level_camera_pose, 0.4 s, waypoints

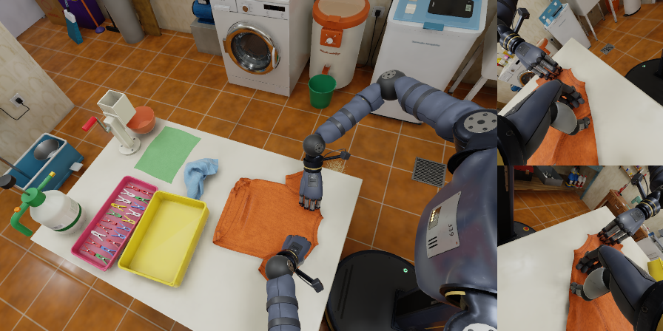R 119 983 451, 0 100 -1, -11 -1 -99, 29, tips 15 24 124, 21 69 125, 4 69 125, -12 70 122, -28 72 109. L 51 983 252, 1 100 0, -52 0 -85, 30, tips 15 -24 124, 21 -69 125, 4 -69 126, -12 -70 122, -27 -72 109. Base. Camera 1879, -10 84 53, 99 12 0
R530746363500600499489499401029t500500500i500500500m500500500r500500500l500500500 L513746313501600500448500415030t500500500i500500500m500500500r500500500l500500500 B500500500

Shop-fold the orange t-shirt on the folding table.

R530746362500600499488499401022t500503500i500496500m499497500r500494500l500495500 L513746313501600500448500415020t500495500i500504500m500505500r500506500l500504500
